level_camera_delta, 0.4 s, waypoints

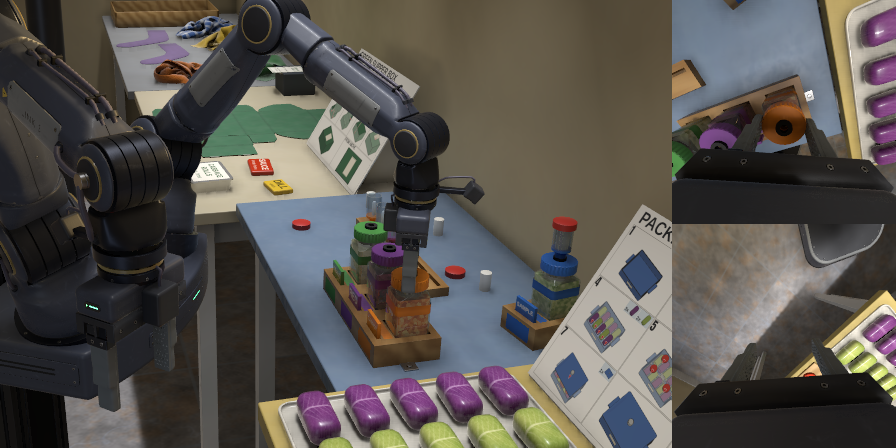R -186 505 785, 0 100 0, 47 0 88, 76. L 136 610 1259, 0 100 0, -14 0 -99, 58. Base. Camera 742, 1 39 92, 100 -3 0

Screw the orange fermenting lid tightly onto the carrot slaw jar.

R500500500 L500500500500500500516 B500500500
